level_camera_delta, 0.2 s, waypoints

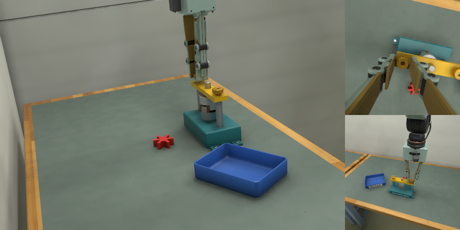R 37 344 1253, 0 100 0, 37 0 -93, 34. Camera 510, -3 35 94, 100 10 0

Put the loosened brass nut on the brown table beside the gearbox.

R500500500500522500483
